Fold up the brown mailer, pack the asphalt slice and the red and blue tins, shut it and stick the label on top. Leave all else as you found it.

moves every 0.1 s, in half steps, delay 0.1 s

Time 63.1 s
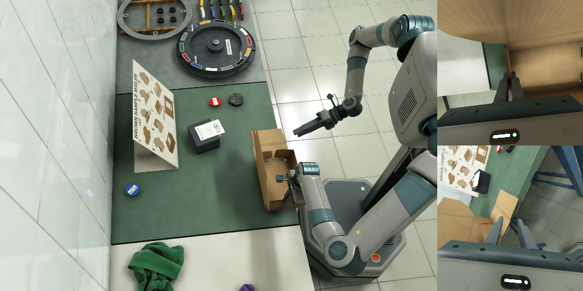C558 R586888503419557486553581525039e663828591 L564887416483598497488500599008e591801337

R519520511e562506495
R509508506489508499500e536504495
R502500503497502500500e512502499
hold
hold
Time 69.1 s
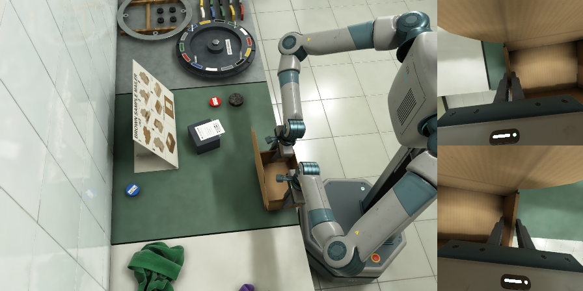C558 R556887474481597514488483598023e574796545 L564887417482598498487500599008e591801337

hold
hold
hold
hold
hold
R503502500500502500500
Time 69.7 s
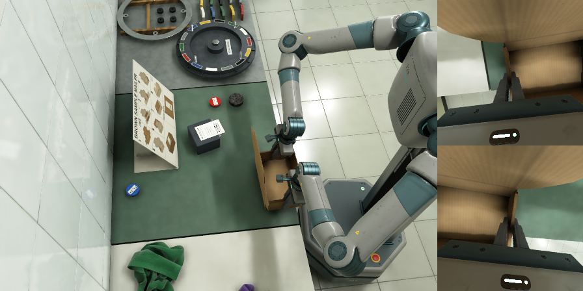C558 R556887474481597512488485598013e574796547 L564887417482598498487499599008e591801337

R503502498492502499500
R502502493483502498500
R504502492478500497500
R502502493483500498500
hold
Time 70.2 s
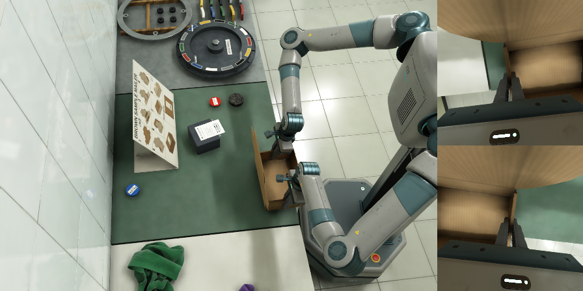C558 R556887474483599500487498599008e578797555 L564887417482598498487500599008e591801337

R501500494498502501500
hold
hold
R499488496498502501506e493490498 L503494498500500500506
R494478499 L500480500
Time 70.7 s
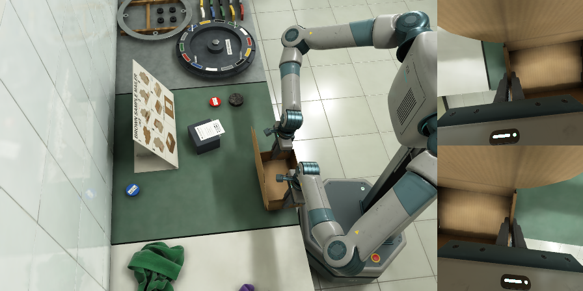C558 R556887474483599498487499599008e578796555 L564887416482598497487500599008e591801337

R471476512 L483476508
R443482528 L461478522499502498500
R412492550500504500500 L428490540
R390498564 L399496555500504500500e447488566
R380498570500506500500 L379498562500506500500e441486578
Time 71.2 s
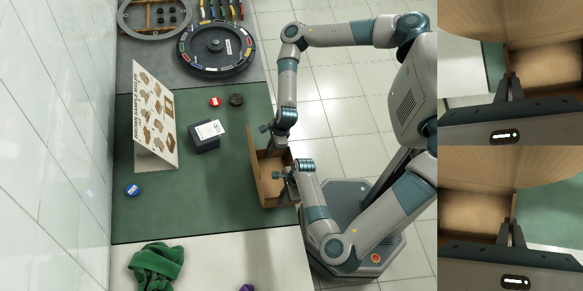C558 R547884477483599498487500599009e577791558 L556884420483598497487500599009e585799343

R384500566 L376498562e442486582
R413502551 L405500547
R449506532 L440504531
R478514514 L473512513
R495522504 L489520506
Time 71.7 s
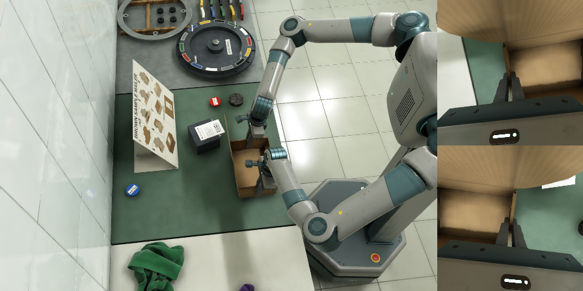C558 R528885488484599498489500599009e576789560 L536885431483599497489501599009e577798356

R500526500501502502500 L498524501
R500526500 L500526500
R502528499e500512487 L501526502
R502536499 L501534502
R502542499 L501542502
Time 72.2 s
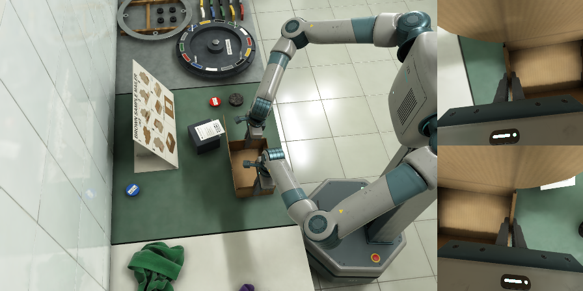C558 R528888488482598499489500599009e576790559 L535888431482598497488501599009e578800357

R503546500 L503546500
R503538500499502498506 L503540500
hold
hold
L504516502502502499506
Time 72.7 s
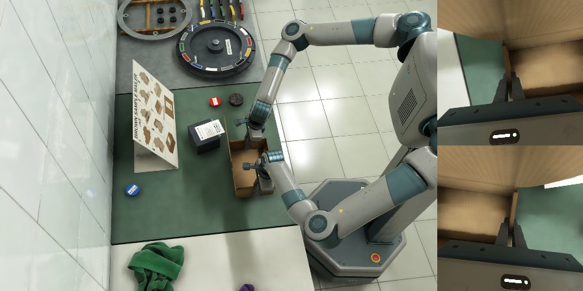C558 R528892488482598498489500599009e577792558 L535892431482598497488501599009e578802358

L504516502
hold
hold
hold
hold
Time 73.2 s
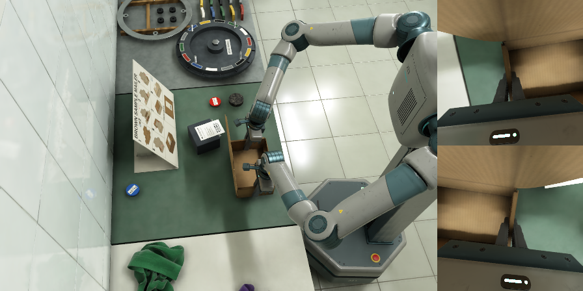C558 R527892488482598498490500599009e577793558 L535892431482598498489500599009e579802358

R504510499502500499517 L504508502502500499517
R504506499 L504504502
R502496499 L501498502
R503484500 L502486499
L504488499
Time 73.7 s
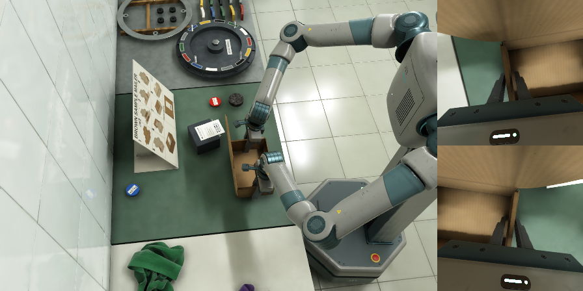C558 R527893488483599499489499599026e577793558 L535893431483598498489500599026e579802357

hold
hold
hold
hold
hold
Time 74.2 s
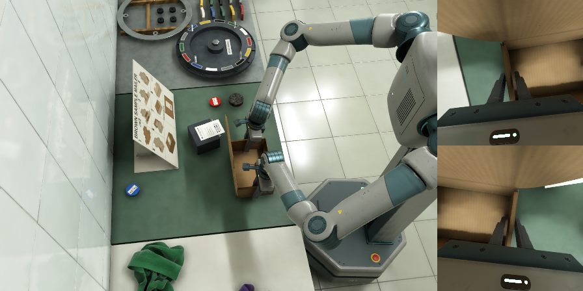C558 R528892488483599499490499599026e577792558 L535892431483598498489500599026e579802357

R504498499
L503500498
hold
hold
hold
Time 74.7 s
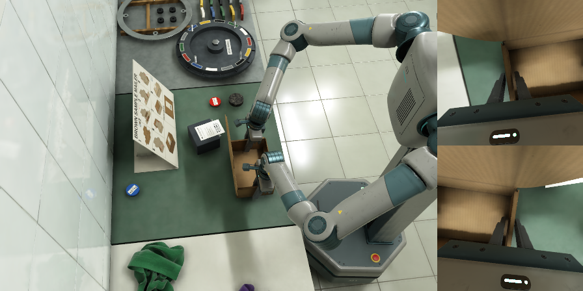C558 R528892488483599499490499599026e577792558 L535892431482598498489500599026e579802357

hold
R506450498 L504448499e485472494
R509402498 L507402500e479450486
R509376498501498502500 L506376498497498500500e475438484
R511390504506498501500 L509390496492498499500e475446497
R507428510516498501500 L508428491483498498500
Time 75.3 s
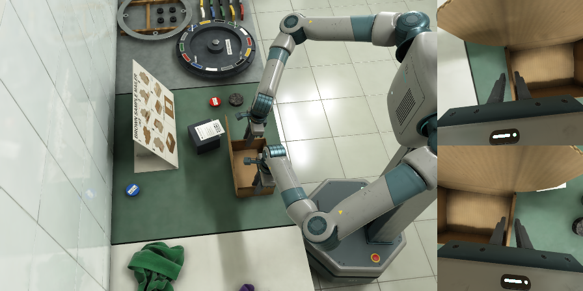C558 R529876488482598499489499599026e575783562 L536876430482598497488501599026e576793354

R501462517524500502500 L505462484475500497500
R499492518527500502500 L505492484474500495500
R499508516522500503500 L503508485478500497500
R501520512514500502500 L504520489486500498500
R504530505 L504528495
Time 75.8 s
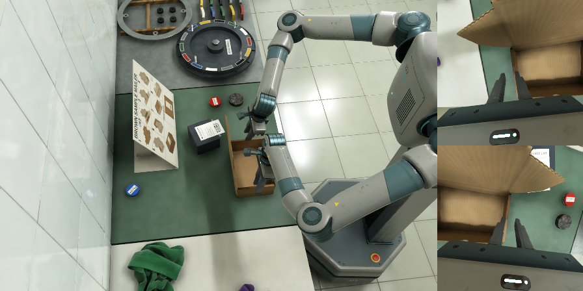C558 R529873491481597514489484598026e572781557 L536873428484597482488516598026e572791360

R502534503e498514484 L503534498
R503534500e499516486 L502534499
R501532502 L502534499
R502526503 L502526496
R502490509 L504490492
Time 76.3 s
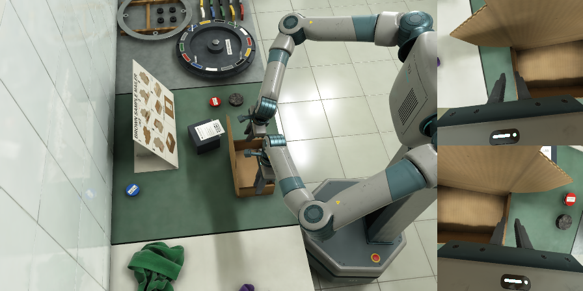C558 R529875491480597514489483598025e572782555 L536875428483597482488516598025e572792361

R502456516499500498500 L505456484502500499500e498472474
R501442544493500500500 L513442457507500502500
R504440575484500502500 L524440426515500506500
R512460614476500501500 L539460390522500509500
R509474630471500502500e589476649 L541474373527500509500
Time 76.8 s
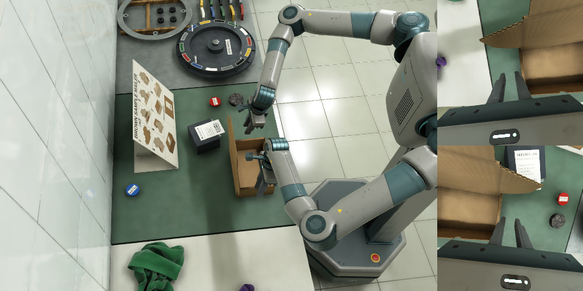C558 R529867502480598508489490599026e577776570 L539867417482598488488510599026e577787346

R503486603478500501500e572482611 L529486400520500507500
R501492557e539486558
hold
hold
R500500500500500500500
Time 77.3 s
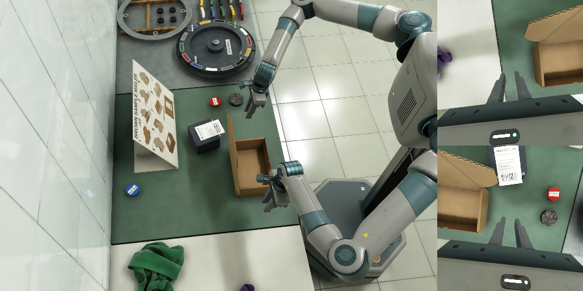C558 R529866515480598498489500599026e587774585 L542866405479598497488500599026e588785329

R503498500
hold
hold
R491504544500500500540 L488496449499504506500e526482465
R480512589500500500540 L474494397501506512500e556468432
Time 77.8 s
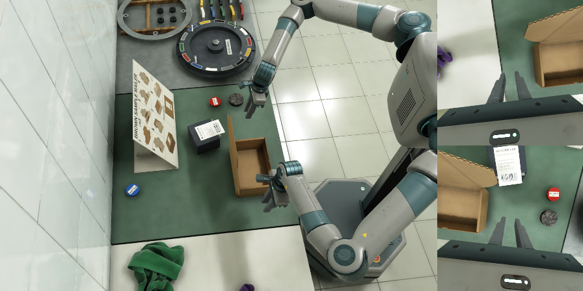C558 R529866516479598498488500599047e587774585 L542866404478598497488500599026e589784329

R470516629500500500540 L464490351499508516500e584458406
R471514636498500501540 L465490343499510518500e592458407
R469514637 L464488341499510518500e592460417
R468516636 L463490340499510518500e590458426
R471522623 L460488339499508518500
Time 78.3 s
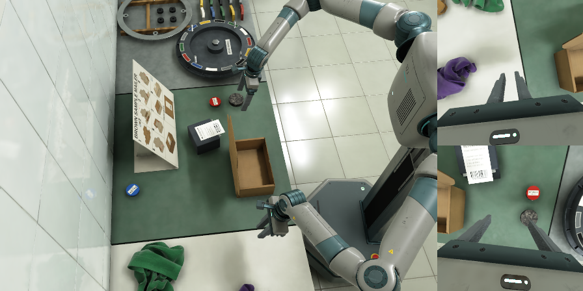C558 R522869543480598497488500599106e597772596 L534864372467594499495500600026e607775310

R475530602 L463488350499508518500
R485546567 L474490391
R494556538 L488494441499504508500
R499546516
hold
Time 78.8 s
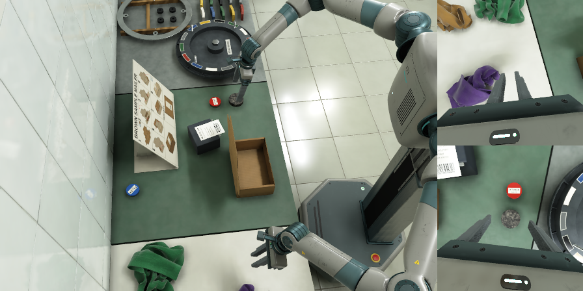C558 R519879557480598497488501599106e600775597 L528863351459591500499500600026e619771302

R501508502
hold
hold
hold
R503528498
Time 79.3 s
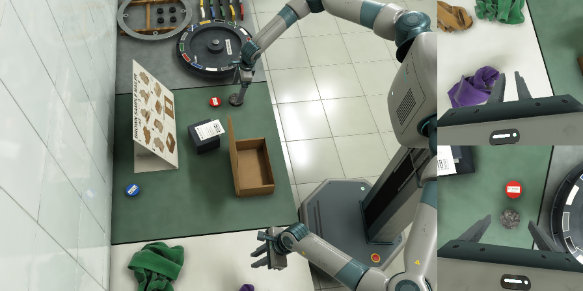C558 R519880557479598497489500599106e600776597 L528863352459591500499500600026e619771302

R503558498
R505574496
R502566499e485534474
R503550500
R502536499
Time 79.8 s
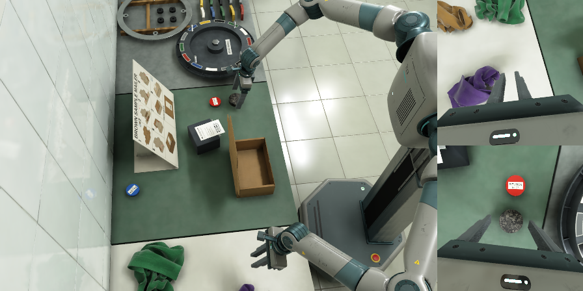C558 R519892557480598497489500599106e598782593 L528863352459591500499500600026e619771302

R503522500
hold
hold
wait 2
R502498499500500500460
R503498500500500500460
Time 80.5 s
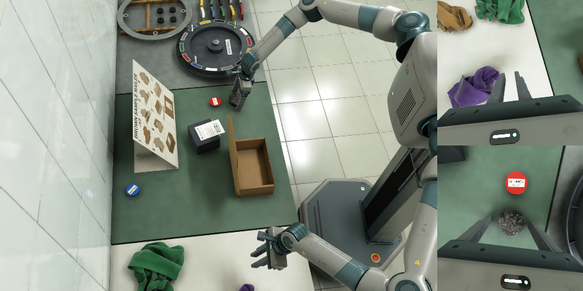C558 R519895557479598497489500599106e598784592 L528863352459591500499500600026e619771302

R503498500500500500460
R503498500500500500460
R503498500500500500490
R503498500500500500490
R501498502500500500490
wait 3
R502480499
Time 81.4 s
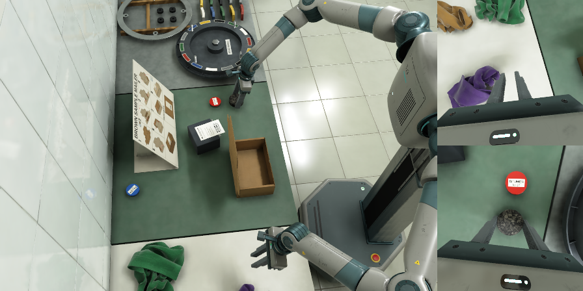C558 R519895557480598498489500599070e597784592 L528863352459591500499500600026e619771302

R502452499
R502410499
R503374500
R503368488e505434526
R501388469
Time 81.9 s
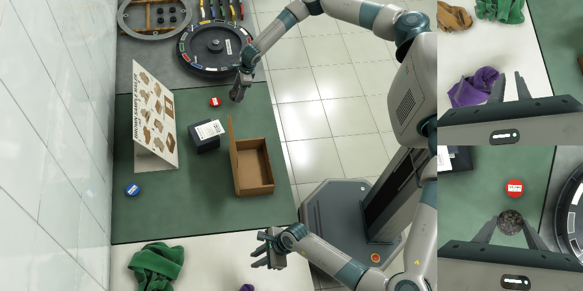C558 R519878556479598498489500599070e600775597 L528863352459591500499500600026e619771302

R502426433
R498460393
R499482360e438508439
R501492340e429514424
R511494333e430516418
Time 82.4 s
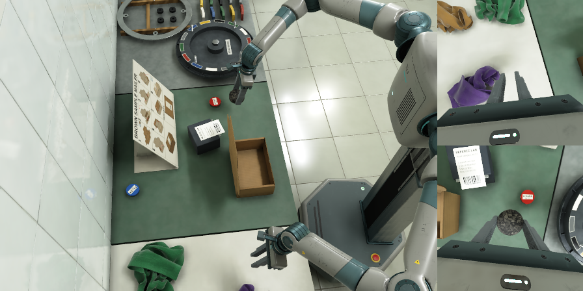C558 R518869535480598498489500599070e591773590 L528863352459591500499500600026e619771302

R521494333e436522416
R530494336e437520412
R536494336e440522405
R539496337e440522395
R539496337e443522390
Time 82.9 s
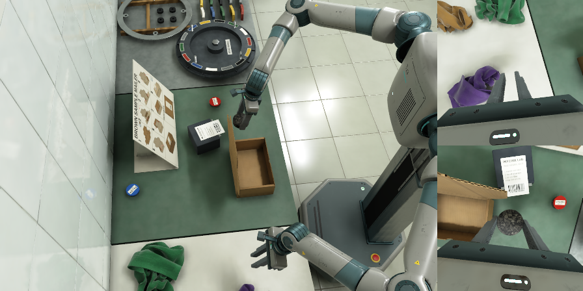C558 R523868500480598498489500599070e578777572 L528863351459591500499500600026e619771302

R536496344e449522388
R533500356e456522390
R528512385
R521536426498498501500
R514564462
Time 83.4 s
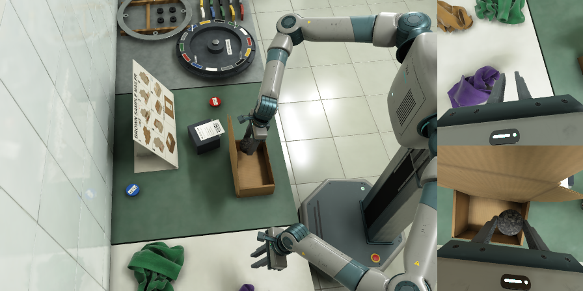C558 R529870472480598498488500599070e570782551 L528863351459591500499500600026e619771302

R506592488
R503600498
R501594502e512550473
R501574502e509540476
R503556500
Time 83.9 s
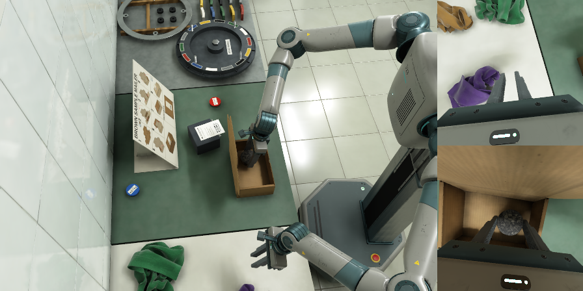C558 R530889470480598498488500599070e572793546 L528863352459591500499500600026e619771302

R502536503
R502518503
hold
hold
R503498500
hold
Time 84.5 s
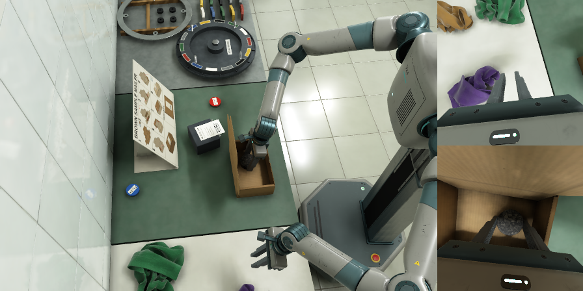C558 R530894470479598497488500599070e574795545 L528863351459591500499500600026e619771302

R503498500500502500513
hold
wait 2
R501492502
R501456502
R501414502
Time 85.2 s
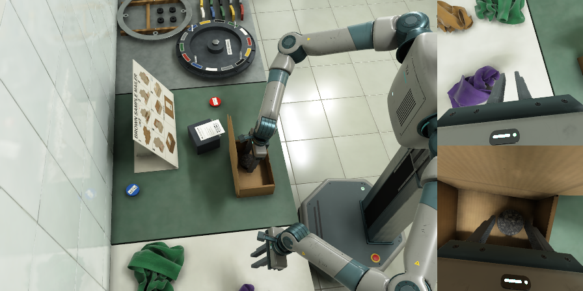C558 R530894470479598498489500599083e573795545 L528863351459591500499500600026e619771302

R502382503e479434521
R500378507
R499400521
R493430540
R482460579
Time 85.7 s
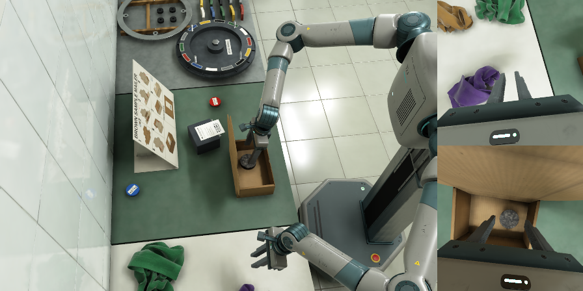C558 R529873472479598498489500599083e571783552 L528863351459591500499500600026e619771302

R474480613e524470580
R467490641
R464494651
R460496652
R453496649e540480575
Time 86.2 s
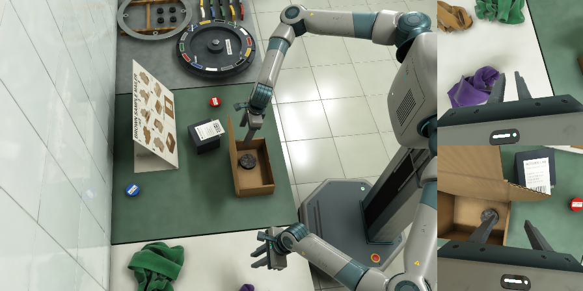C558 R524869493479598497489500599083e576778567 L528863352459591500499500600026e619771302

R444498644e533480560
R433500640e527484545
R426502637e518490529
R421502636
R421500636501500502500
